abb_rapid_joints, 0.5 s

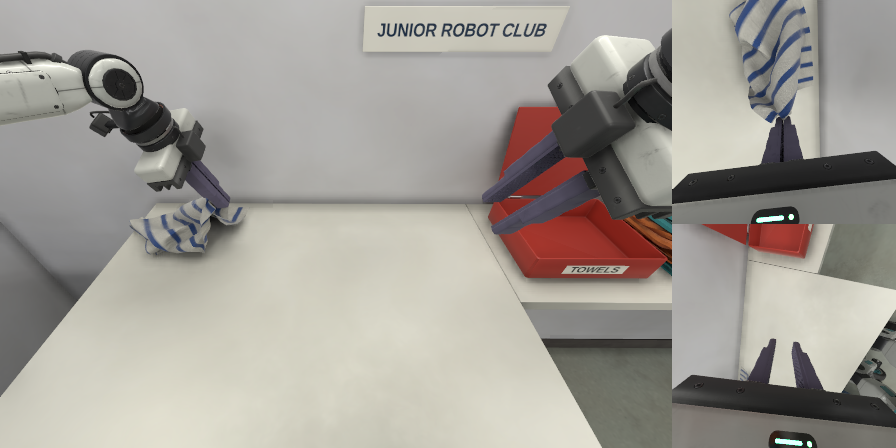R joints 84 49 -43 126 -92 111 -27, 426 -195 1040, 45 14 -88, -88 -8 -46, 30. L joints 110 41 -112 78 107 -62 120, 626 227 913, 32 -22 -92, 94 -3 33, 2. Torso joints 269. Base. Head 0 40. Camera 155 0 1248, 76 0 -64, 0 -100 0
T_ROB_R: MoveAbsJ [84.4,49.2,-43.5,125.5,-92.4,110.8,-26.9], vmax, fine, tool0;
T_ROB_R: g_MoveTo 30.3;
T_ROB_L: MoveAbsJ [110.3,41.3,-112.1,78.4,106.7,-62.3,119.8], vmax, fine, tool0;
T_ROB_L: g_MoveTo 1.8;
Set_torso [269.1];
Set_base [0.0,0.0,0.0];
Set_head [0.0,40.2];

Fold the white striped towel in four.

T_ROB_L: MoveAbsJ [115.8,42.7,-109.6,88.3,102.7,-65.0,113.9], vmax, fine, tool0;
T_ROB_L: g_MoveTo 0.0;
Set_head [-0.1,40.1];
